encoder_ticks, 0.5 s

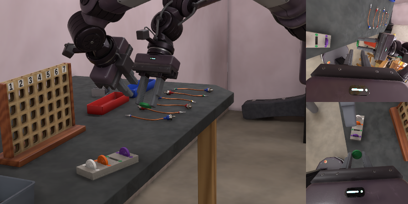R joints 100 2 -102 80 -47 16 -93, 480 206 122, 0 54 -84, 100 0 0, 31. L joints -31 116 20 99 -39 58 136, 476 283 178, 0 -71 -71, 0 -71 71, 24. Torso joints 675. Camera -172 1236 439, 51 -82 -25, -86 -52 -3
3189,2066,884,2956,1518,2234,985,31,1691,3368,2271,3178,1599,2703,3591,24,675

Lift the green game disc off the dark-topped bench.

3135,2117,928,2997,1622,2199,972,0,1690,3369,2271,3176,1600,2704,3591,24,675
